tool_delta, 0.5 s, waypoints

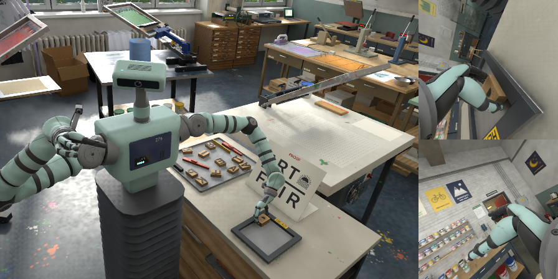R -240 406 638, 93 -3 -38, -36 -35 -86, 81, tips 13 -10 103, 18 89 104, 3 90 105. L 341 1054 1146, 16 94 -31, 77 8 64, 55, tips 13 -6 105, 18 -73 105, 3 -74 105. Base. Camera 1083, 4 49 87, 100 -9 0

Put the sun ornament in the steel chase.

R500500500500500500500 L503500504500500500507t500504500i500496500m500496500 B500500500
